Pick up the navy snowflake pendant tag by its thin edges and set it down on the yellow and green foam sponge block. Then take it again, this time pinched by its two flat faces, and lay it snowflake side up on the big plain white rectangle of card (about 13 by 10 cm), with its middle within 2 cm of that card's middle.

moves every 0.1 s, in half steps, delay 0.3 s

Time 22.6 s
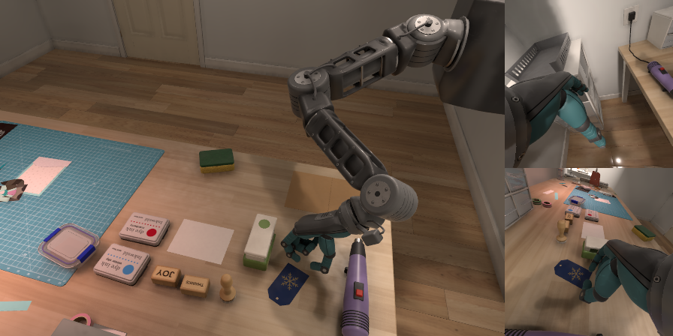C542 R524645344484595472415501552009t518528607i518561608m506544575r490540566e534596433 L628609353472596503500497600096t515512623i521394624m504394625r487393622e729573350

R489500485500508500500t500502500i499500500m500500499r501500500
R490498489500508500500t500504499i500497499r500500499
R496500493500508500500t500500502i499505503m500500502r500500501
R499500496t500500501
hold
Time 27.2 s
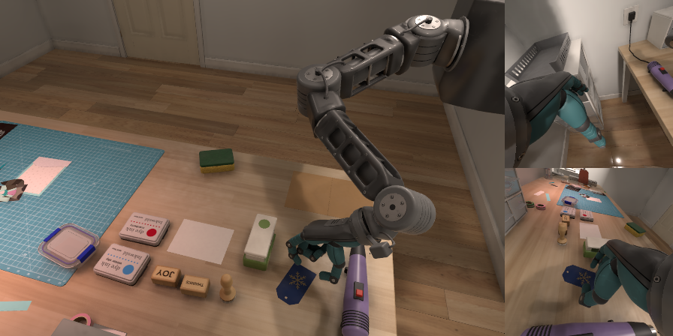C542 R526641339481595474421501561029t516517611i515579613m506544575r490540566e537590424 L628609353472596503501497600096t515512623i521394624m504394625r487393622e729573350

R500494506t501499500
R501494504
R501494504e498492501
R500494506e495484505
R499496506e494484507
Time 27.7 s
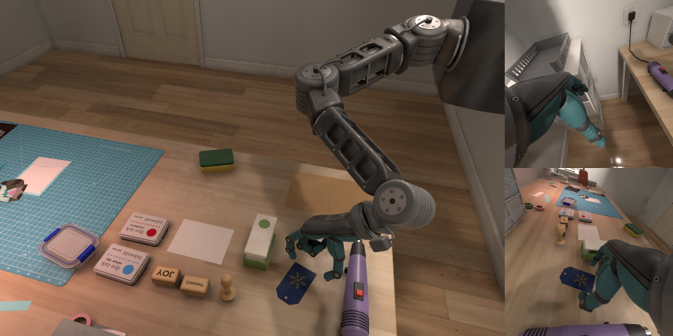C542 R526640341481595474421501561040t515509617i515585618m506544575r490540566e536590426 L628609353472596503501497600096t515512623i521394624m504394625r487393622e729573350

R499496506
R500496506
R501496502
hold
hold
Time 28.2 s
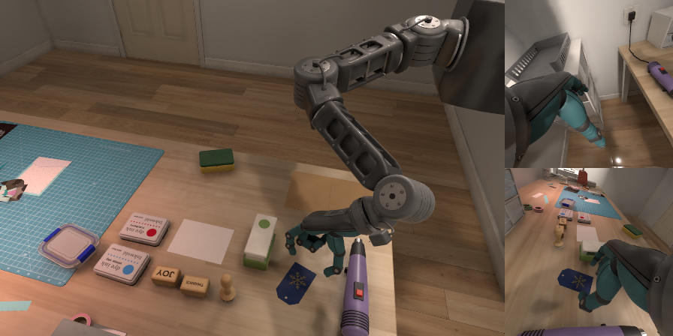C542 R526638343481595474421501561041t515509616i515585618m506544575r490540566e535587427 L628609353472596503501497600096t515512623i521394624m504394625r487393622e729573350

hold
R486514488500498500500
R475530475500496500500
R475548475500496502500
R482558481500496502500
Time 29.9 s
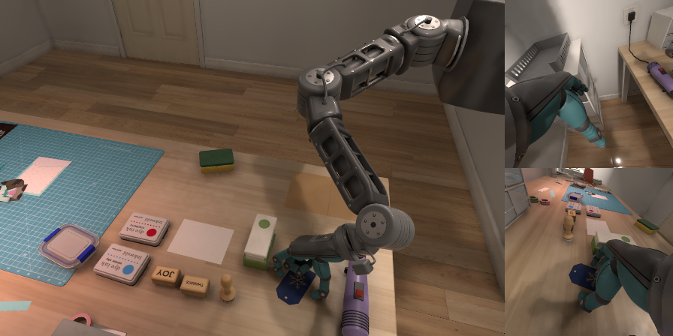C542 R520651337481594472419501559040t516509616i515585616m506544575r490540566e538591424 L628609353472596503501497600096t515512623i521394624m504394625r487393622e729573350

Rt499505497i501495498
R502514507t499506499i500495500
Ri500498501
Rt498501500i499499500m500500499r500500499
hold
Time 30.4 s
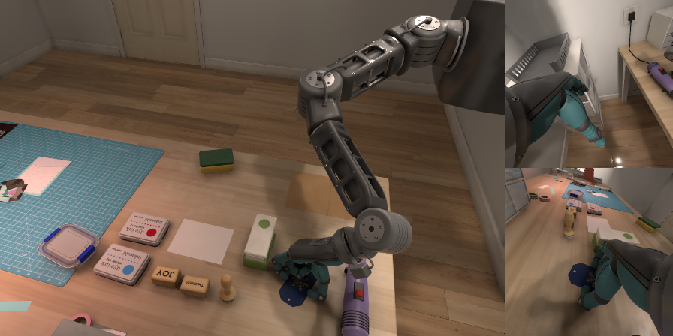C542 R521653337481594472419501559029t518516607i517577607m506544575r490540566e538592423 L628609353472596503501497600096t515512623i521394624m504394625r487393622e729573350

Rm500500498
Rr500500499
R502508507
R502502507
R502496507
R501490504
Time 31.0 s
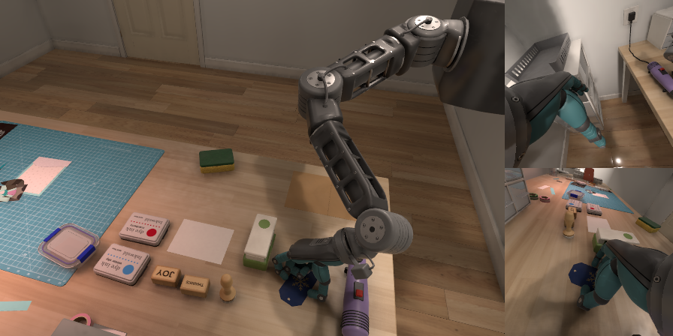C542 R521653337481594472419501559029t518516607i516578607m506544573r490540565e538592423 L628609353472596503501497600096t515512623i521394624m504394625r487393622e729573350

R500480500
R500474498
R500468498
R500464500
R498466501
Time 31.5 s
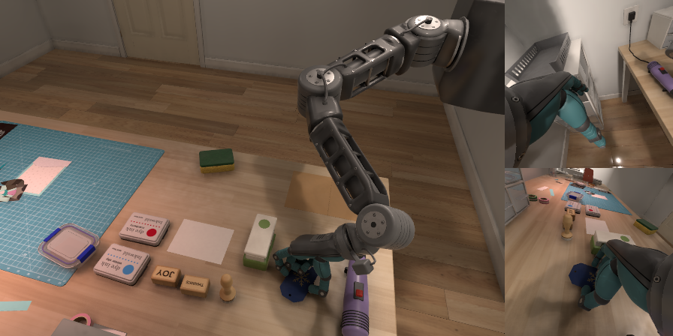C542 R521650338481594473419501559029t516517607i516578607m506544572r490540564e538591424 L628609353472596503501497600096t515512623i521394624m504394625r487393622e729573350

R497470503
R499480504
R499490504
R500496502
R500498500
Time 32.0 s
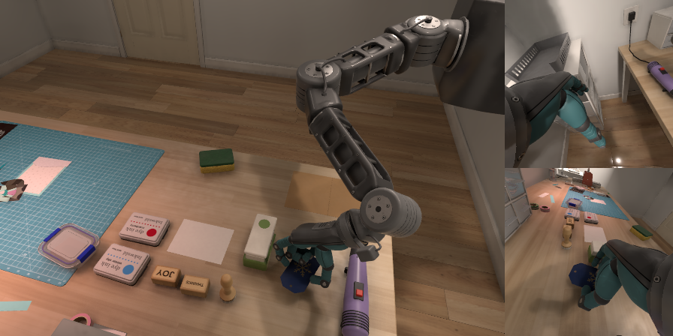C542 R521642338481594473419501559029t516517607i516578607m506544572r490540564e537588424 L628609353472596503501497600096t515512623i521394624m504394625r487393622e729573350

hold
hold
R491482518500498500500
R480462538500494500500
R468450560500488500500
R462448575500480500500
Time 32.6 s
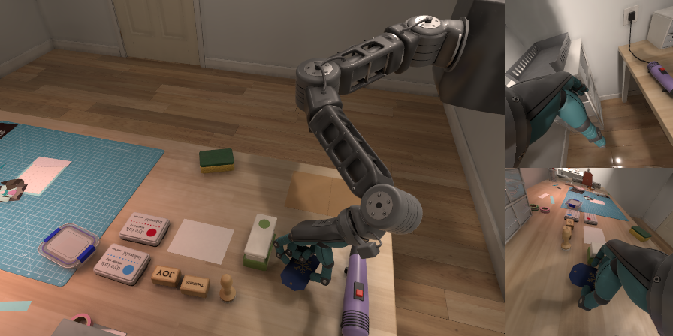C542 R521641338481594473419501559029t516517607i516578607m506544572r490540564e536588425 L628609353472596503501497600096t515512623i521394624m504394625r487393622e729573350

R458452586500476500500
R457460590500478500500
R454468592502478500500
R454474592502478500500
R454480594500480498500
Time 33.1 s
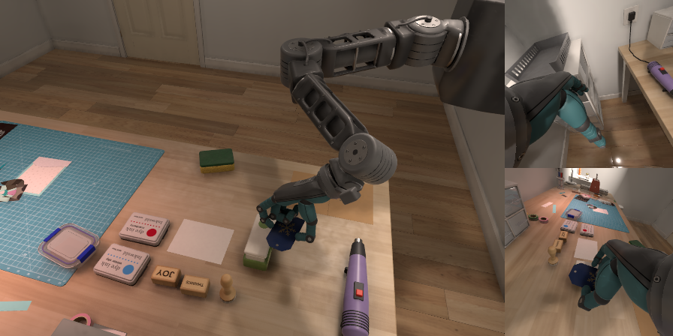C542 R513629355485594470412501547029t516517607i516578607m506544572r490540564e528582446 L628609353472596503501497600096t515512623i521394624m504394625r487393622e729573350

R454484594500480498500
R453490595500478500500
R453496595500478500500
R453502595500480500500
R452508593500480500500e547486601
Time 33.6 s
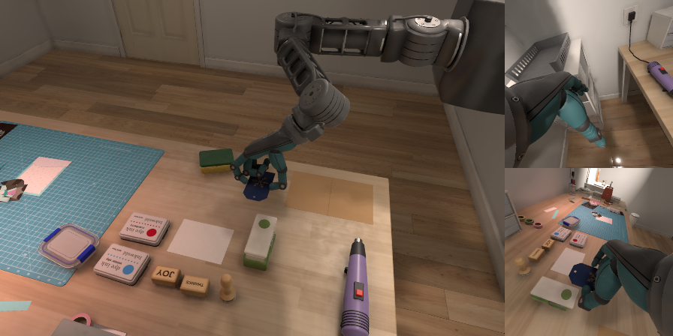C542 R500622380491595469404501529029t516517607i516578607m506544572r490540564e527576479 L628609353472596504501497600096t515512623i521394624m504394625r487393622e729573350

R452514593500478500500e551492591
R454520594500476500500e554492582
R454530592500476500500e552492571
R455538588500476500500e546492555
R460548578500478500500e537490540
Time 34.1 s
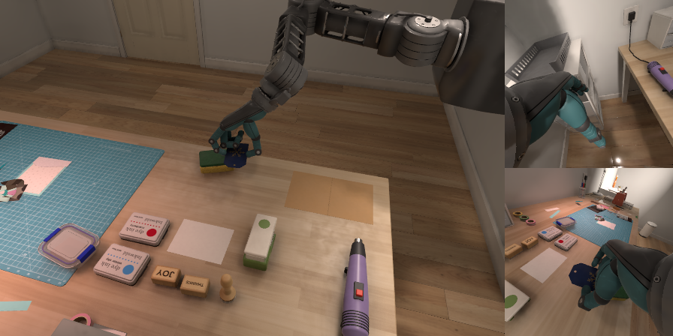C542 R488623406498594467400501508029t516517607i516578607m506544572r490540564e539572508 L628609353472596503501497600096t515512623i521394624m504394625r487393622e729573350

R466558570500482500500e526496527
R475558551500490500500e515502516
R483554533e501506502
R492544516
R496530509
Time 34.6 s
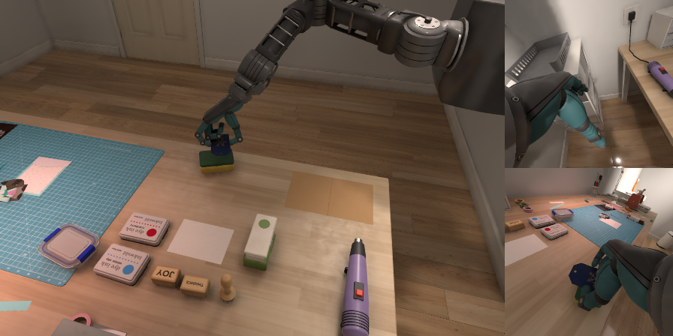C542 R477635429505594468401501487029t516517607i516578607m506544572r490540564e550570521 L628609353472596503501497600096t515512623i521394624m504394625r487393622e729573350

hold
hold
R500500500
hold
Ri500499500
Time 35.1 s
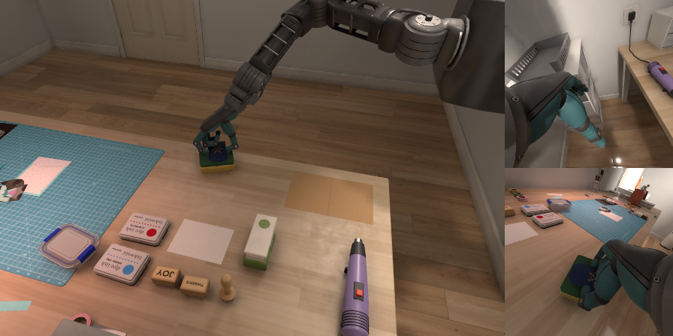C542 R475644434505594468401501486029t516517607i516578607m506544572r490540564e550571521 L628609353472596503501497600096t515512623i521394624m504394625r487393622e729573350

R500498500
R498496500t500499500i500501501
R498494500t499496502i499503504
R500492500t499494505i499506508
R500492500t499493509i499505508m500500501r500500501
R500492500i500503505
R500492500t500498504i500501502
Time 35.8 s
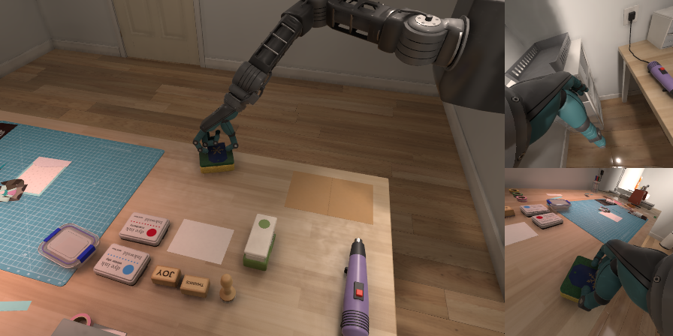C542 R474644434505595468401501486031t516515608i516579609m506544572r490540564e550571521 L628609353472596503501497600096t515512623i521394624m504394625r487393622e729573350

R500490500m500500501r500500501
R502482500
R501474502
R501472502
R501474502
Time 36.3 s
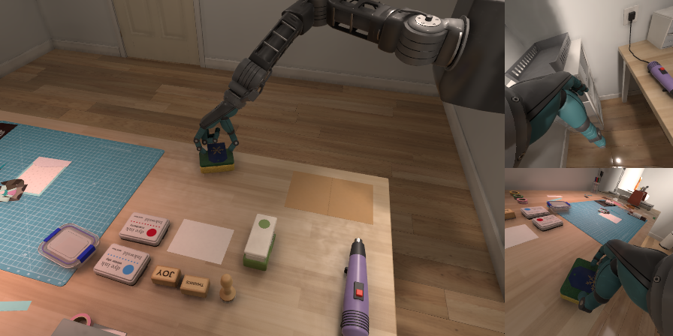C542 R474641434505594468401501486040t515509616i515585617m506544574r490540565e550570522 L628609353472596503501497600096t515512623i521394624m504394625r487393622e729573350

R501480504
R500488502e503504503
R500494500
hold
hold
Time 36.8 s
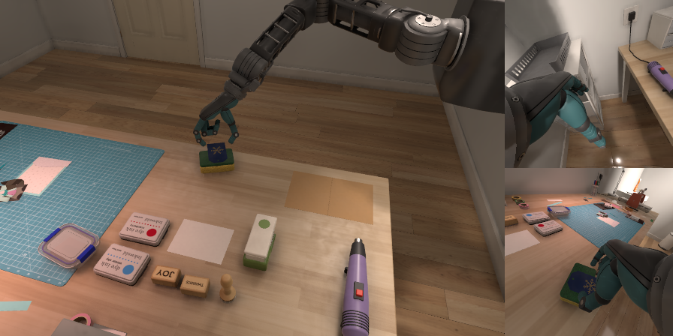C542 R475635435505594468401501486040t515509616i515585617m506544574r490540566e552568523 L628609353472596503501497600096t515512623i521394624m504394625r487393622e729573350

hold
Rt502501503i506493504m499495502
Rt504520502m499499506
Rt504533500i505492503m499504511
Rt502532499i501494503m500505511
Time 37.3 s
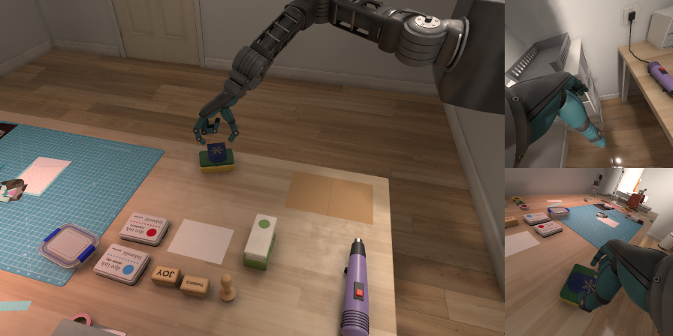C542 R475634435505594468401501486040t515509617i515585617m506543574r490540566e552569524 L628609353472596503501497600096t515512623i521394624m504394625r487393622e729573350

Rm500506511
Rt498507500i500500502m500507511
Rt497500503i500504502m499508510
Rt497496505m500509510
Rt498494505m500510509
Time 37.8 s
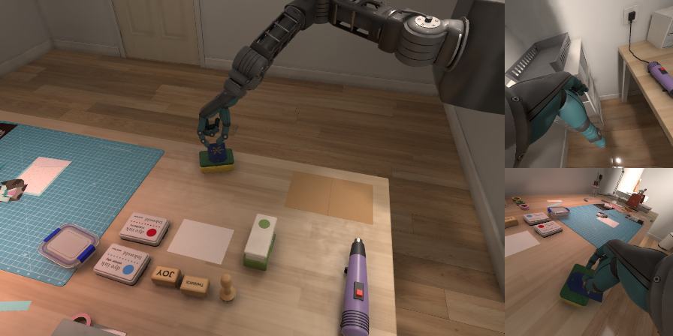C542 R475634435505594468401501486002t519544618i521575623m505547590r490540566e552569524 L628609353472596503501497600096t515512623i521394624m504394625r487393622e729573350

Rt499494503m500510508
Rm500508507
Rm500505506
R501500502500498502500m500501502
R503498513498492508500m500501502
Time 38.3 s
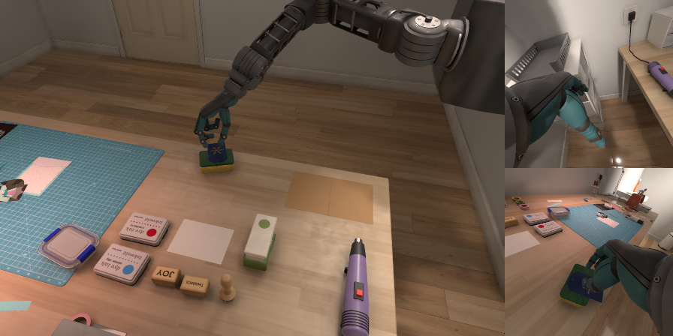C542 R475634435505594468401501486018t515538624i521579625m505562605r490540566e552569524 L628609353472596503501497600096t515512623i521394624m504394625r487393622e729573350

R506496526494486515500m500501502
R510496535493482521500
R511498538492478525500m500501502
R510502533492476525500m500501502e542500529
R507506531492476525500e535494523
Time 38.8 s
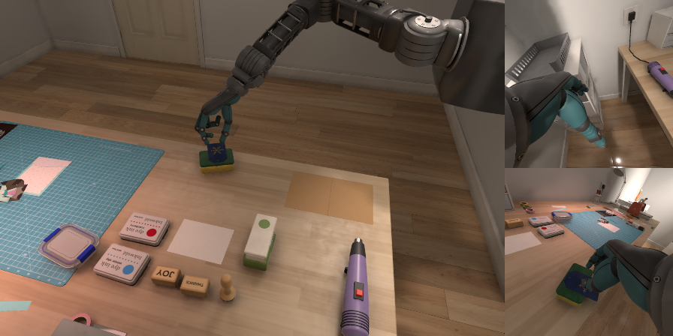C542 R476633438500594465403492479021t515536624i521579625m505565611r490540566e556569526 L628609353472596503501497600096t515512623i521394624m504394625r487393622e729573350

R506508526490476524500m500501502e520470509
R506508524490476524500m500501502e498426483
R503510519491478527500m500501502e480414466
R507512514492476525500m500502502e475446467
R501512513489478526500e480484481
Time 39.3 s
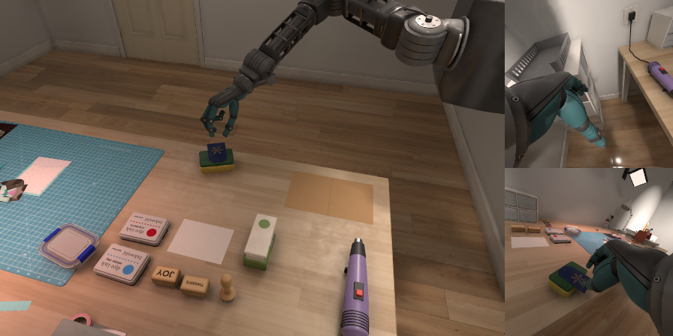C542 R477634446487589457414468460021t515536624i521579625m505567614r490540566e565566533 L628609353472596503501497600096t515512623i521394624m504394625r487393622e729573350

R505516512490476524500m500502502e482506489
R504516509492476525500e483520494
R500514506492476525500e483526496
R501516502490476524500m500501501
R501516502489476526500
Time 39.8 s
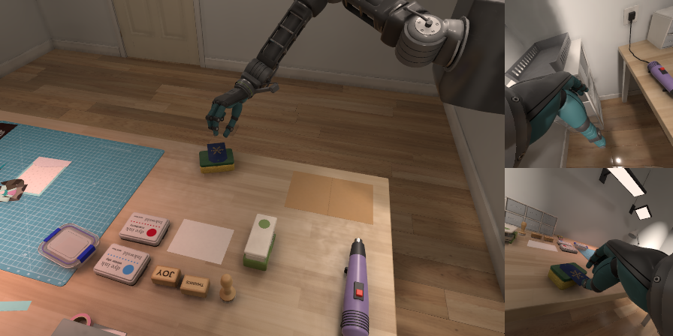C542 R478637450477581446435446447023t515536624i521579625m505570617r490540566e560555527 L628609353472596503501497600096t515512623i521394624m504394625r487393622e729573350

R500516500492476525500m500501501
R498514500494478523500m499501501
R499512498493482519500
R499510498494486515500m500501501
R499510496498492510500t500501500m500501501
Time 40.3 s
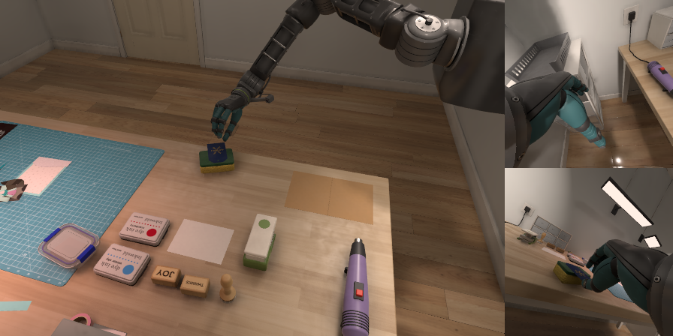C542 R478641450472570434463429440024t515536624i521579625m505571618r490540566e555563525 L628609353472596503501497600096t515512623i521394624m504394625r487393622e729573350

R497508495499496504500m500501501
R497506495m500501501
R499502498500500500500m500501501
Rm500501501
Rm500501501
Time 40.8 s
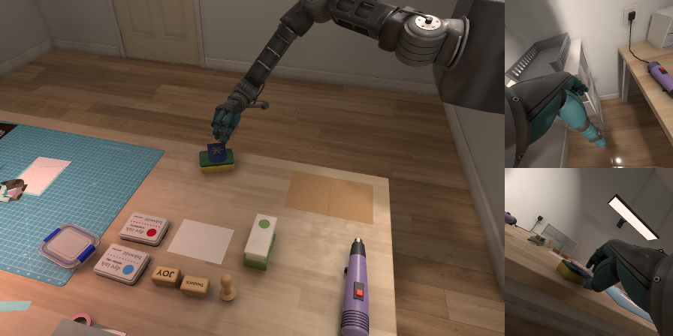C542 R477644449472565429476424440023t515537624i521579625m504572620r490540566e551568522 L628609353472596503501497600096t515512623i521394624m504394625r487393622e729573350

Rm500501501
R498504493m500501501
R493506486m500501501
R491508479498500501500m500501501
R491508477m500502501
R493506480
